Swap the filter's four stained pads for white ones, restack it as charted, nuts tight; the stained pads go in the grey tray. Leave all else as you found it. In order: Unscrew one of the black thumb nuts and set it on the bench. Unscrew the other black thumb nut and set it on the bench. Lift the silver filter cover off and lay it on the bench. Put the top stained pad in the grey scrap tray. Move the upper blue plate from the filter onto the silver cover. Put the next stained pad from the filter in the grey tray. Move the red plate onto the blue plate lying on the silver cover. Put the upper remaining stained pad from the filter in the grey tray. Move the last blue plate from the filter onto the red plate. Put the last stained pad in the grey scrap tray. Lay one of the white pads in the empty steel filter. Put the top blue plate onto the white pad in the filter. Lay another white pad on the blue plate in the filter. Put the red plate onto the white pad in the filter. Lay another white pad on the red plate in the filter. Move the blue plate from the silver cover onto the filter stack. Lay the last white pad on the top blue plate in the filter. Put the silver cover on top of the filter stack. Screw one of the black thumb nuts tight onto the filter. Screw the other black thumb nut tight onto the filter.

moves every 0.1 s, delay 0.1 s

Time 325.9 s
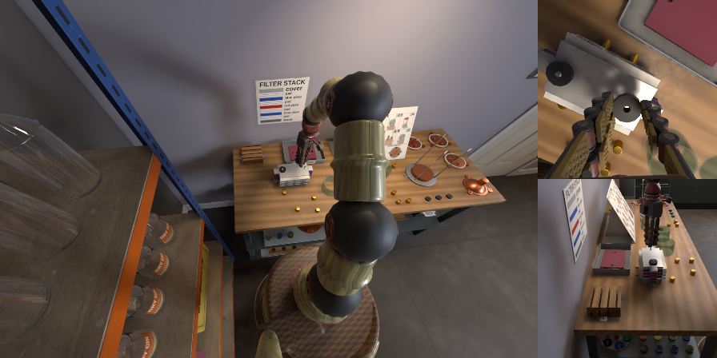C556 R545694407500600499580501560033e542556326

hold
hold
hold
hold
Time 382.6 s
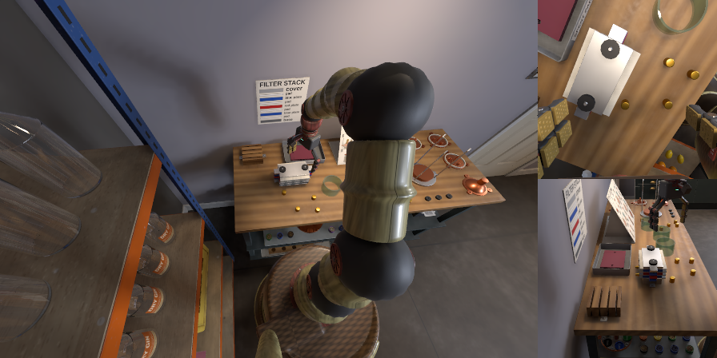C556 R538673388499600500559500419132e540541303

hold
hold
hold
hold
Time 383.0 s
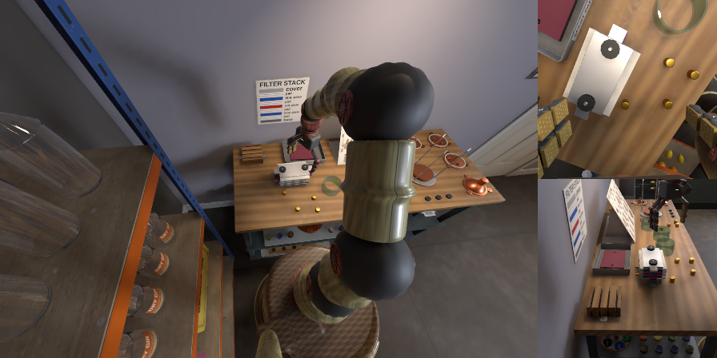C556 R538673388499600500559500419132e540541303

done
